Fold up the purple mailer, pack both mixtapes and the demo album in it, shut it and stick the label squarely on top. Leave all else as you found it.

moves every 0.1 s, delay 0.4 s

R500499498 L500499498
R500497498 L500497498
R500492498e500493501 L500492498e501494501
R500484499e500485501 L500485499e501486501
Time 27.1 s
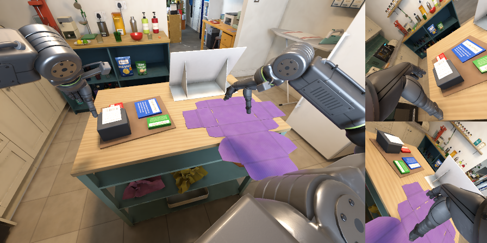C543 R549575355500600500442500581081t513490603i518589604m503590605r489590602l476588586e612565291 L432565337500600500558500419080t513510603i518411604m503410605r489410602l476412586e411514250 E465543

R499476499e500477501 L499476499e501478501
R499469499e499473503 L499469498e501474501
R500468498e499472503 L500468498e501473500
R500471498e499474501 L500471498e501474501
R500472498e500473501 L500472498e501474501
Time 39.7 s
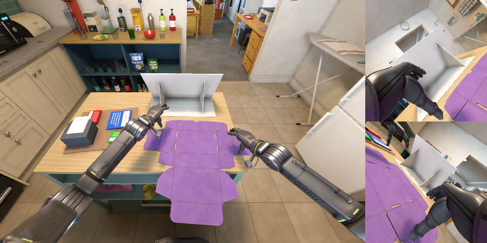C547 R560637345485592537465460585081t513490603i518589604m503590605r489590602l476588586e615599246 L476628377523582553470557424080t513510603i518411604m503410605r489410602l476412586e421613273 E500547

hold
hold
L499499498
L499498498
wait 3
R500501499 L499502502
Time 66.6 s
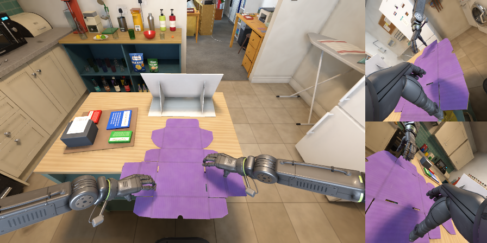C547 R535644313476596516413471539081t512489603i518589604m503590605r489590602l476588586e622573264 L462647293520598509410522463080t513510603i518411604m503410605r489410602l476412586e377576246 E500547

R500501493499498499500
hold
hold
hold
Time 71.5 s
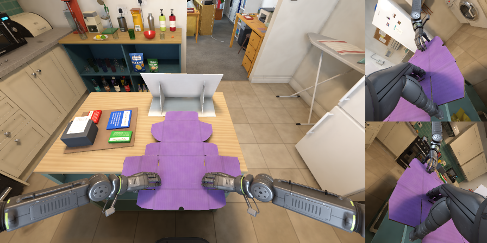C547 R535659303479595521406474522081t513489603i518589604m503590605r489590602l476588586e619589254 L465659303520596521406525476080t514511603i518411604m503410605r489410602l476412586e382586252 E500547

R501493508496500500500t499500500 L499494508496500500500
R503493502t500499500 L498493502t501500500
R504491497 L496490497499500500500
R505484495 L495483494
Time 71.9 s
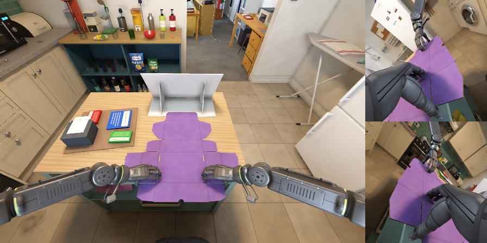C547 R535657310479597510406477525081t513490603i518589604m503590605r489590602l476588586e618589258 L465657309520597510406522473080t512510603i518411604m503410605r489410602l476412586e384587257 E500547

R506477495499500500500 L496477492
R506473499497502502500 L505476487500497500500
R508474504494505504500 L516480480500493499500
R509480511490509506500 L532488469500489499500
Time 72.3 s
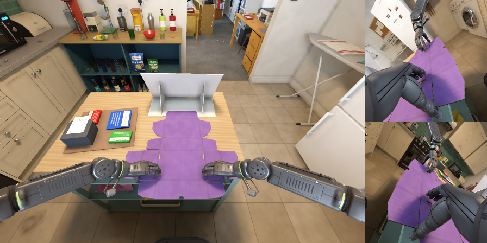C547 R535655311479598506406478526081t513489603i518589604m503590605r489590602l476588586e618588259 L464655311520598506406521472080t512510603i518411604m503410605r489410602l476412586e384586258 E500547

R511486516486512508500 L545495461501486498500
R512490520484514510500 L554499456502483497500
R513491522484515511500 L555501456502482496500
R513491522484515511500 L548500462502483496500
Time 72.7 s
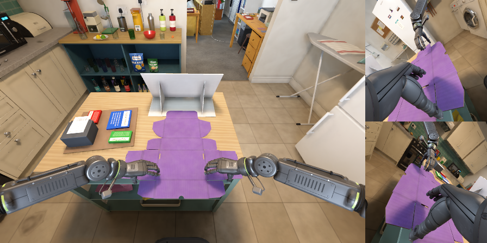C547 R538647311478597504407478529081t513489603i518589604m503590605r489590602l476588586e621583258 L465648307520598507407521469080t513510603i518411604m503410605r489410602l476412586e381582256 E500547

R512491522484515511500 L537500470502486497500
R512492522483515511500 L523499481501490499500
R512492522483515510500
R512493522484515510500
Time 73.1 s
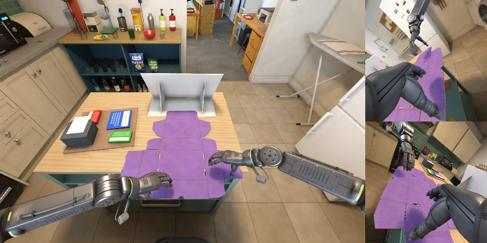C547 R541643317468594491415475546081t513489603i518589604m503590605r489590602l476588586e621583259 L481647294521597511414523455080t513510603i518411604m503410605r490410602l476412586e386594248 E500547

R512493521484515510500
R512492521484515510500
R512492521484515510500 L500500498
R512492521484515510500
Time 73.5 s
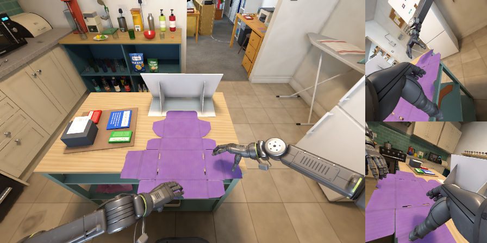C547 R544640325454586480427476564081t513489603i518589604m503590605r489590602l476588586e619584260 L491647287521597514421526444080t513510603i518411604m503410605r490410602l476412586e394606239 E500547

R512492521484515511500
R512492521484516511500
R512493520484515510500
R510493517485514509500
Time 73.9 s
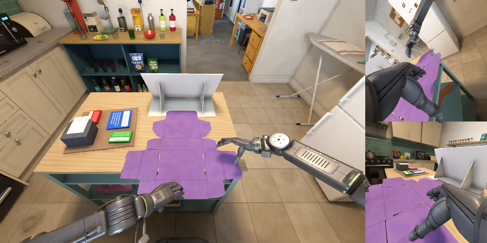C547 R548637331442577474440481578081t513489603i518589604m503590605r489590602l476588586e618586262 L491647287521597515422526444080t513510603i518411604m503410605r490410602l476412586e394607238 E500547

R508494515487512508500
R506496510492508505500
R503498505496504503500
hold
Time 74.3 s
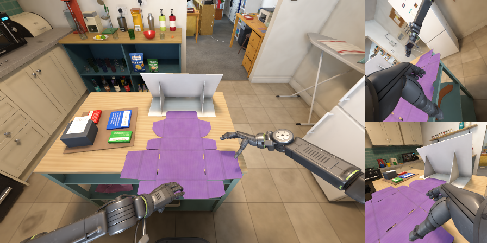C547 R551635338428564472457491590081t513489603i518589604m503590605r489590602l476588586e616587264 L491647286521597515421526444080t513510603i518411604m503410605r490410602l476412586e394607238 E500547

hold
hold
Lt519507496
Lt518514493
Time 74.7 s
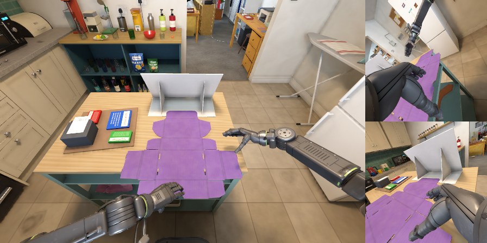C547 R554633343420553473469501595081t513489603i518589604m503590605r489590602l476588586e616587265 L491647286521597515421526444080t513510603i518411604m503410605r490410602l476412586e394607238 E500547

Lt517513493
Lt514508493
Lt516503494
Lt517502493
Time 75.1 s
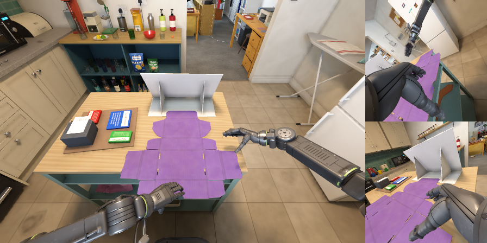C547 R554633343419553473469501595081t513489603i518589604m503590605r489590602l476588586e616587265 L491647286521597515421526444080t521514602i518411604m503410605r490410602l476412586e394607238 E500547

Lt515500494
Lt516499493
Lt515498492
Lt515498491
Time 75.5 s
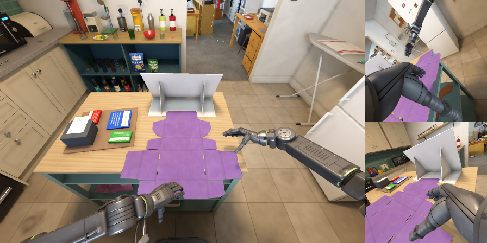C547 R554633343419553473469501595081t513489603i518589604m503590605r489590602l476588586e616587265 L491647286521597515421526444080t542524594i518411604m503410605r490410602l476412586e394607238 E500547

Lt515499489
Lt512498491
Lt513497489
Lt513498486
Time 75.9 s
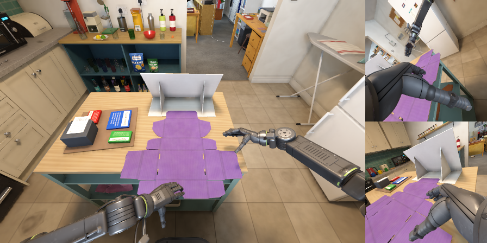C547 R554633343420553473469501595081t513489603i518589604m503590605r489590602l476588586e616587265 L491647286521597515421526444080t561520586i518411604m503410605r490410602l476412586e394607238 E500547

R500499500499501500500t500511501i500495501m500494500r500494500l500496502 L499502499t513497485
R499499502497503501500t500516501i500489501m500489500r500489500l500492504 L499505499t512497483
R499500506494506503500t500514501i500488501m500488500r500488500l500492504 L499512498t510498482
R498502511490509506500t500506500i500490500m500489500r500490500l500494503 L498521497t509497481
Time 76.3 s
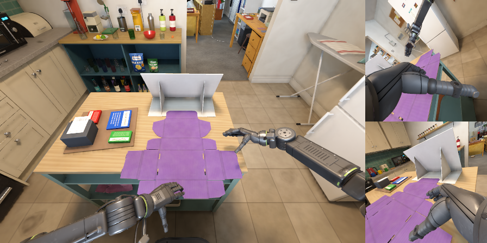C547 R554633343420553473469501595081t513489603i518589604m503590605r489590602l476588586e616587265 L491647286521597515421526444080t578515575i518411604m503410605r490410602l476412586e394607238 E500547

R497503515487512509500t500502500i500496500m500495500r500495500l501494502 L498526497t508495483
R497503517485514510500t500505500i500499500m500499500r500497500 L498527498t506494485
R497503518484515510500t500501500i500499500m500498500 L499524500t505494486
R497503519484515510500r500499500e493502511 L499521501t504495483
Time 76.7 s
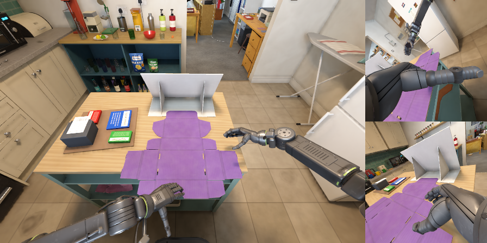C547 R554633345417550474473505596062t513503604i518578606m503579605r490579602l476580590e615587265 L491650286521597514421526444080t593509556i518411604m503410605r490410602l476412586e394607238 E500547

R496503519484515510500m500498500 L499519501
R496504518483515510500 L499518502
R496504518483516510500e490508507 L499517502
R497504518483516511500e490508506 L499515502
